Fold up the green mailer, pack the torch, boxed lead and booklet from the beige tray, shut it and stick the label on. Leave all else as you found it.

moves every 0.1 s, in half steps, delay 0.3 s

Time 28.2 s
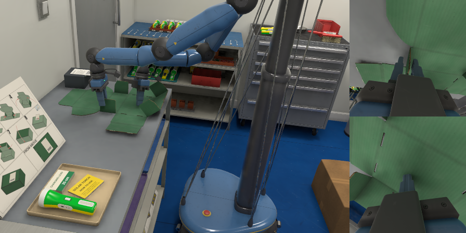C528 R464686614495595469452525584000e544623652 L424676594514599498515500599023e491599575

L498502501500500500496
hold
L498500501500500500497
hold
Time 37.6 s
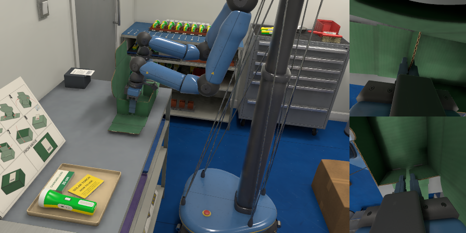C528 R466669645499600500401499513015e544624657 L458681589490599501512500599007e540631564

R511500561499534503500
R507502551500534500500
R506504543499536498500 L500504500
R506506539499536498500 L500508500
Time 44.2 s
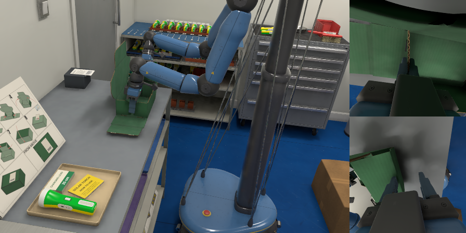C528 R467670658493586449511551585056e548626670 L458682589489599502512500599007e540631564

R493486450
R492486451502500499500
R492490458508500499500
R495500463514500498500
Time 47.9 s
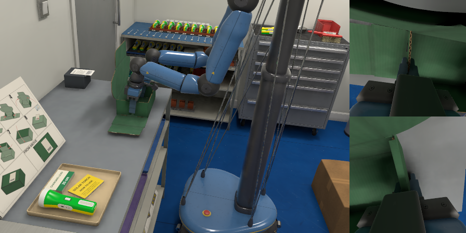C528 R465686643477597508513494599016e555628656 L458682589489599502512500599007e540631564

L496504500500500500540
L496504500500500500540
L496504500500500500540
L494502501500500500535
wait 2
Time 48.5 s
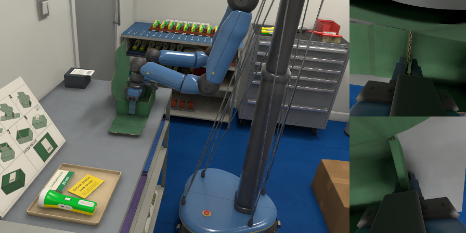C528 R465686643477597508513494599016e555628656 L458682589489599501512500599028e540631564

hold
hold
hold
L496500500
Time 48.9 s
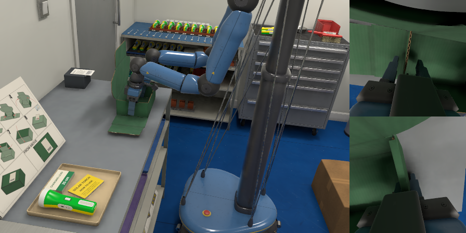C528 R465686643477597508512494599016e555628656 L458682589489599501512500599056e540631564

R498526501 L497472499
R499520503503498501500 L497436499
R497518503 L497422488
L498430470
L495456443
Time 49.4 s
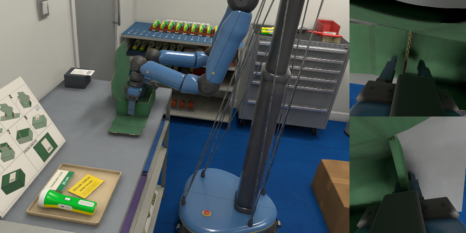C528 R465686643478597508512494599016e555628656 L458677589489599502512500599056e539631564

L492484418500500496500
L489504406499500494500
L487512407499500494500
R497516503503498501500 L487514407
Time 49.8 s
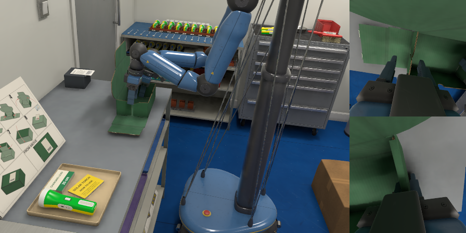C528 R465686643478597508512494599016e555628656 L458664579489599502512499599056e538631561

L487516407498500496500
L486516408498500495500
L484516409499498494500
L485524411499498494500
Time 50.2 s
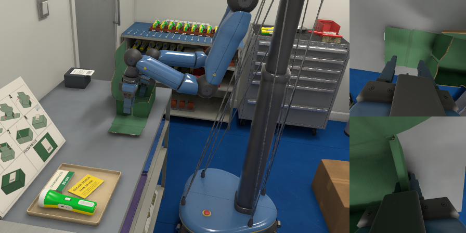C528 R465686643478597509512494599016e555628656 L457665561493600502512498599056e537630558

L487536416498498495500
L488558442498500495500
L491580474498500496500
L495572493
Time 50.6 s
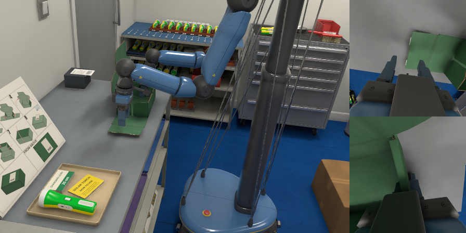C528 R465686643478597509512494599016e555628656 L454670537498600502511498599056e531628551

L497546503
L497524512
L499508518500500500500
L500484524510500498500
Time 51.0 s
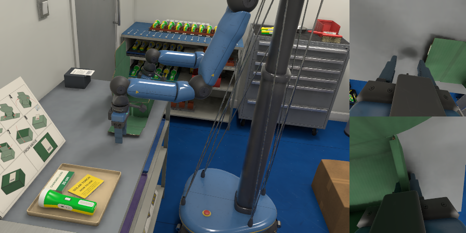C528 R465686643478597509512494599016e555628656 L453685531500600502511498599056e530628550

L500464529523500497500
L502452545527500497500
R498516501 L505450561523500497500
L507464569514502496500
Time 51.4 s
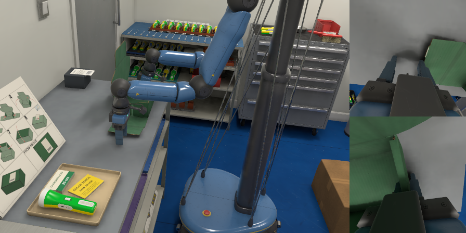C528 R465686643478597509512494599016e555628656 L453685535500600505511495599054e530628551

L506484567505502498500
L505490561
L505492555
L501526532497500499500
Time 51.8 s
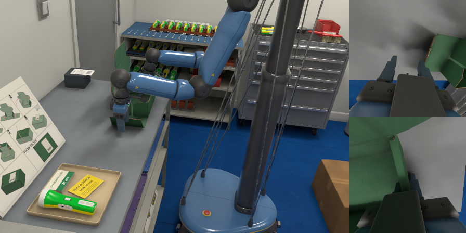C528 R465686643478597508512494599016e555628656 L454674547502598520511480597055e531628552

L497568503489500500500
L497576488479500503500
L497558488471500504500
L498534496479500503500
